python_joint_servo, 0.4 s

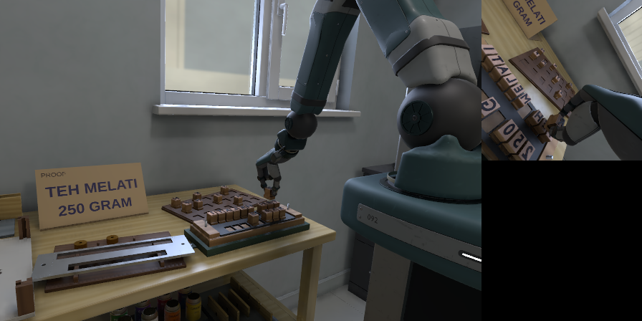R joints 100 28 133 -20 -19, -20 -456 104, -20 -3 -98, 8 -100 2, 8, tips 15 30 124, 15 62 125, 7 44 64. Torso joints 626. Base. Camera 558 213 365, -56 -80 -20, -82 56 5
arm.servo_j([1.751, 0.488, 2.321, -0.356, -0.329])
arm.gripper.move(0.008)
arm.move_thumb(0.015, 0.030, 0.124)
arm.move_index(0.015, 0.062, 0.125)
arm.move_middle(0.007, 0.044, 0.064)
torso.move(0.626)
base.move(0.000, 0.000, 0.000)

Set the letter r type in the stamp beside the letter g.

arm.servo_j([1.823, 0.424, 2.469, -0.433, -0.319])
arm.gripper.move(0.000)
arm.move_thumb(0.016, 0.040, 0.121)
arm.move_index(0.017, 0.053, 0.122)
arm.move_middle(0.007, 0.044, 0.063)
